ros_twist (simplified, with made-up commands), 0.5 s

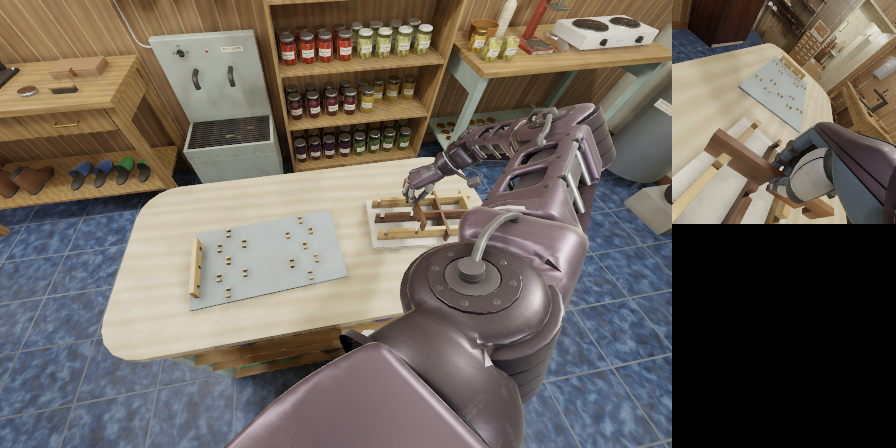R 292 -547 118, 0 0 -100, 65 76 0, 3, tips 12 31 105, 21 45 106, 5 47 105, -9 34 49, -17 32 45. Base. Head -44 55. Camera 102 -55 680, 41 -40 -82, -70 -72 0

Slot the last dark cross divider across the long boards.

twist: {linear: {x: -0.005, y: -0.012, z: -0.017}, angular: {x: 0.00, y: 0.00, z: 0.00}}
gripper: {position: 0.000}
thumb: {thumb_x: 0.000, thumb_y: 0.000, thumb_z: 0.000}
index: {index_x: 0.000, index_y: 0.000, index_z: 0.000}
middle: {middle_x: 0.000, middle_y: 0.000, middle_z: 0.000}
ring: {ring_x: 0.000, ring_y: 0.000, ring_z: 0.000}
little: {little_x: 0.000, little_y: 0.000, little_z: 0.000}
cmd_vel: {linear: {x: 0.000, y: 0.000}, angular: {z: 0.000}}
head: {pan: 0.00, tilt: 0.00}
